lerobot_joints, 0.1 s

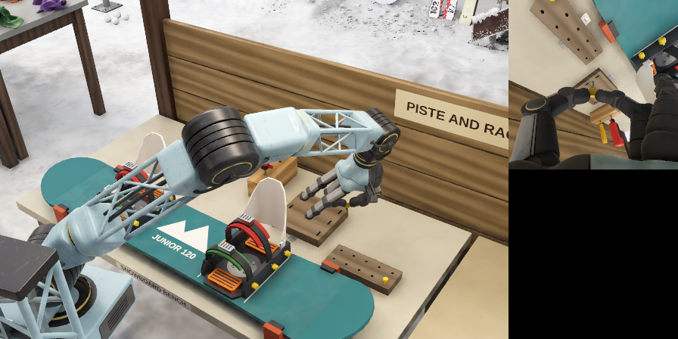R joints 78 50 47 81 -18 65 -154, 596 -521 211, 15 26 -95, -52 84 15, 7, tips 0 -17 158, 30 110 169, 0 13 160, -30 109 169. Torso joints 544. Base. Camera -652 -810 1239, 75 33 -58, 36 -93 -6
{"j1.pos": 77.8, "j2.pos": 49.6, "j3.pos": 46.8, "j4.pos": 81.2, "j5.pos": -18.2, "j6.pos": 65.5, "j7.pos": -154.3, "grip.pos": 5, "thumb_x.pos": 0.0, "thumb_y.pos": -17.3, "thumb_z.pos": 158.2, "index_x.pos": 30.3, "index_y.pos": 109.6, "index_z.pos": 168.6, "middle_x.pos": 0.0, "middle_y.pos": 13.0, "middle_z.pos": 160.4, "ring_x.pos": -30.3, "ring_y.pos": 109.4, "ring_z.pos": 168.8, "t1.pos": 544.4, "forward.pos": 0.0, "left.pos": 0.0, "turn_left.pos": 0.0}

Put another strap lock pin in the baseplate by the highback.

{"j1.pos": 69.2, "j2.pos": 46.6, "j3.pos": 45.3, "j4.pos": 79.1, "j5.pos": -23.3, "j6.pos": 78.3, "j7.pos": -155.3, "grip.pos": 0, "thumb_x.pos": 0.0, "thumb_y.pos": -14.7, "thumb_z.pos": 156.4, "index_x.pos": 30.3, "index_y.pos": 109.8, "index_z.pos": 168.3, "middle_x.pos": 0.0, "middle_y.pos": 9.5, "middle_z.pos": 158.6, "ring_x.pos": -30.3, "ring_y.pos": 109.1, "ring_z.pos": 169.0, "t1.pos": 544.4, "forward.pos": 0.0, "left.pos": 0.0, "turn_left.pos": 0.0}
